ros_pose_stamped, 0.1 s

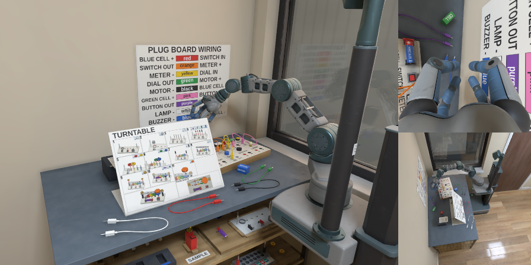R 789 124 184, 51 50 -70, 80 -57 17, 33, tips 0 -26 158, 26 0 158, 0 26 158, -26 0 157. Base. Camera -468 866 610, 81 -49 -33, -51 -86 2
pose: {position: {x: 0.7885, y: 0.1244, z: 0.1843}, orientation: {x: -0.804, y: -0.450, z: -0.374, w: 0.104}}
gripper: {position: 0.0333}
thumb: {thumb_x: 0.0000, thumb_y: -0.0264, thumb_z: 0.1576}
index: {index_x: 0.0260, index_y: 0.0000, index_z: 0.1575}
middle: {middle_x: 0.0000, middle_y: 0.0259, middle_z: 0.1577}
ring: {ring_x: -0.0261, ring_y: 0.0000, ring_z: 0.1575}
base: {forward: 0.0000, left: 0.0000, turn_left: 0.000}

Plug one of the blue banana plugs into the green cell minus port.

pose: {position: {x: 0.8040, y: 0.1539, z: 0.1458}, orientation: {x: -0.862, y: -0.281, z: -0.340, w: 0.250}}
index: {index_x: 0.0261, index_y: 0.0000, index_z: 0.1575}
middle: {middle_x: 0.0000, middle_y: 0.0255, middle_z: 0.1574}
ring: {ring_x: -0.0261, ring_y: 0.0000, ring_z: 0.1574}
base: {forward: -0.0001, left: 0.0000, turn_left: 0.000}
